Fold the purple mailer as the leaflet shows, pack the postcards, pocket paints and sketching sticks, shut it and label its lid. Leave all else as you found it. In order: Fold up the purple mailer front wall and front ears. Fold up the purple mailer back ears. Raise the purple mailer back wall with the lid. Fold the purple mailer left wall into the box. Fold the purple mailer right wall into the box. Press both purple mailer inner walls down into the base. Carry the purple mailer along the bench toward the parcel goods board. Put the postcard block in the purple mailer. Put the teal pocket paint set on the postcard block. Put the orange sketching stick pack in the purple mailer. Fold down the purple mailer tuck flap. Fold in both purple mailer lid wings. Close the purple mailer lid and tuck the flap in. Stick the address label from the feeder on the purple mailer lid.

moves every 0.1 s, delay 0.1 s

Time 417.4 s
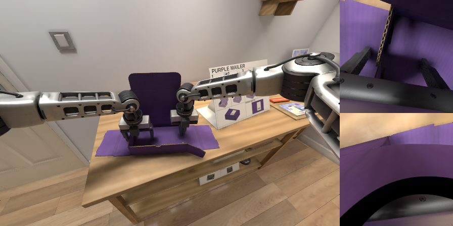C538 R515606342500600500600500507003e574525311 L466606336499599511600500508100e409534290 E492538

hold
L498491499
L495472498499500500477
R500509501 L487457499
L476457497499501499460
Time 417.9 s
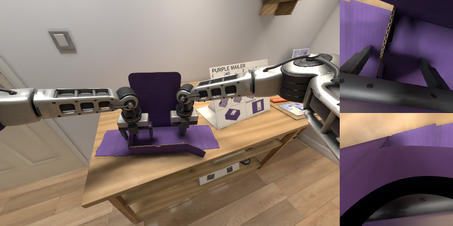C538 R515606342500600500600500507003e574524310 L465598335499599510600500508082e406529288 E492538

L462469497494501496478
L452484497490501493492
L445503499492500495500e472505477
L445517500e475507477
L451531501499500500500e481513482
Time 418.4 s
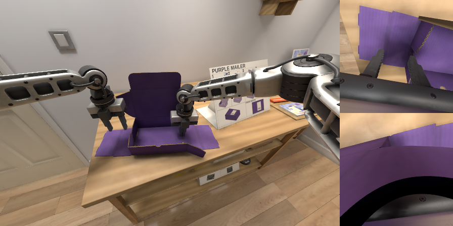C538 R515606342500600500600500507003e574525310 L441589333506600501600494508050e392528276 E492538

L461538502e487516487
L479536502500500500500
L494527502
L502517502500500499500
L503511501
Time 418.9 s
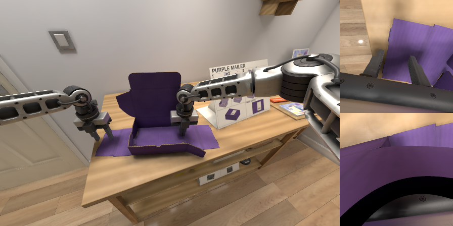C538 R515606342500600500600500507003e574524310 L428605333507600500599493507050e389535273 E492538

L505506501500500500500
L507503501
L508502501
L507501501500500500500
L506499501500500504500
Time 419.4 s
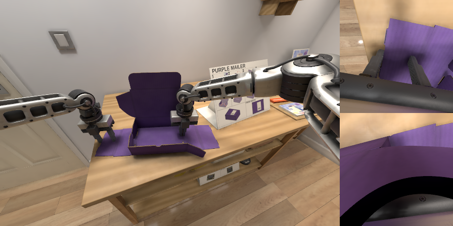C538 R515606342500600500600500507003e574524311 L430606334506600500600494508051e390535274 E492538

L506496501499500508500
L507493501498501513500
L507492502498501516500
L508492502499500517500
L509492502499500517500
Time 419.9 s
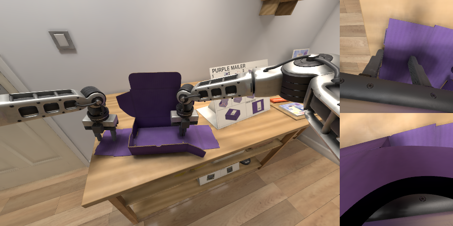C538 R515606342500600500600500507003e574524310 L430603334482598498598518508051e397531281 E492538

L509493501499501517500
L510493502498501517500
L510494502498500517500
L510495502499500514500
L504499501501501495500
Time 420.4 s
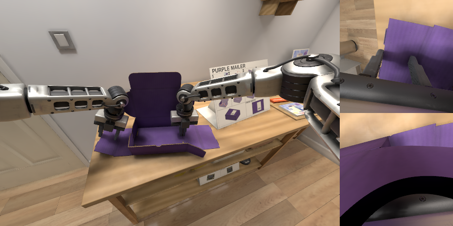C538 R515606342500600500600500507003e574524311 L432599334449586495585552507051e411528290 E492538

L498504501502501475505
L493507500503500466500
L490508500503500466504
L493509500502500468500e464513467
L497507501502500472500e475512474
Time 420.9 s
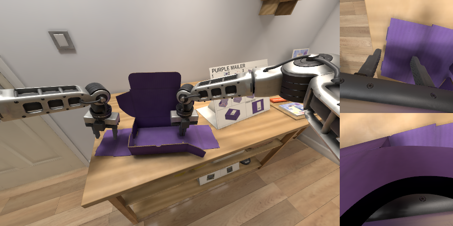C538 R515606342500600500600500507003e574524310 L429602334493600499600507507060e391532275 E492538

L500504501502500483500
L500502501
hold
hold
hold
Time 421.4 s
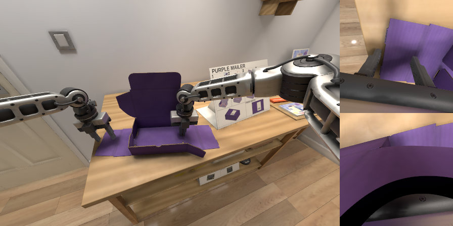C538 R515606342500600500600500507003e574525310 L429603334514599501599486507060e387535271 E492538

hold
hold
L499501502
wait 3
L502507500499500500500
L504512499
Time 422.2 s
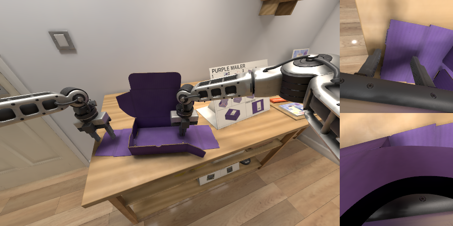C538 R515606342500600500600500507003e574525310 L429603334514599501599486507060e387535272 E492538

L506509500
L507503501
L507501501
L506497501
L505492502
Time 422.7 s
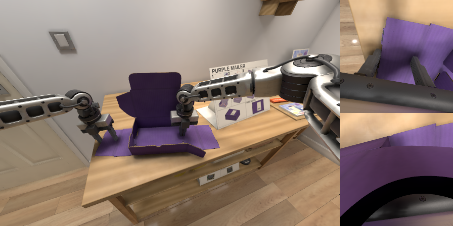C538 R515606342500600500600500507003e574525310 L431606334513599501599487508061e388536273 E492538

L507487502
L510482502500500497500
L514479502500500495500
L519479503501501494500
L523482503501501494484
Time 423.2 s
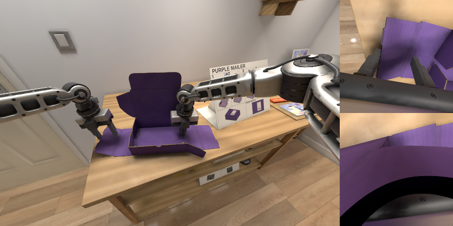C538 R516606342500600500600500507003e574525311 L434597334516599501598484508062e389532273 E492538

L523488503500500494500
L521493503500500496480
L518499503500500502500
L517504502499500508500
L520508502499500510500
